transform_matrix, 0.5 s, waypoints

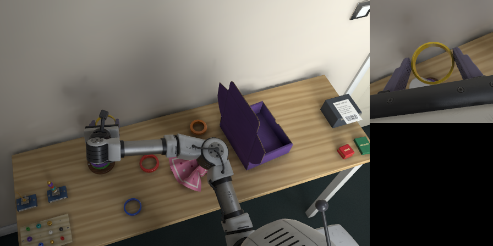R 838 318 254, 81 -15 -57, -19 -98 -1, 74. Base. Camera 77 261 1359, 52 -17 -84, -28 -96 2
matrix: 0.563 -0.185 0.805 0.838 -0.112 -0.983 -0.147 0.318 0.819 -0.007 -0.574 0.254; gripper: 0.074
base: 0.000 0.000 0.000

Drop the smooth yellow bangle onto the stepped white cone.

matrix: 0.559 -0.185 0.808 0.824 -0.118 -0.983 -0.144 0.376 0.821 -0.015 -0.571 0.197; gripper: 0.061
